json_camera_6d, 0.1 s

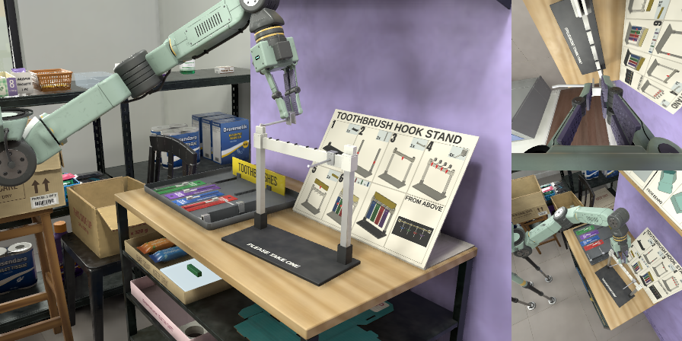R 71 -132 1088, 26 97 3, 87 -24 44, 14. Base. Camera 1350, 0 -96 -29
{"arm": {"position": [0.071, -0.132, 1.088], "rotation": [-0.429, 0.086, 0.899, 0.866, -0.243, 0.436], "gripper": 0.014}, "base": [0.000, 0.000, 0.000]}

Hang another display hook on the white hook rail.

{"arm": {"position": [0.099, -0.118, 1.073], "rotation": [-0.568, 0.095, 0.818, 0.787, -0.231, 0.573], "gripper": 0.000}, "base": [0.000, 0.000, 0.000]}
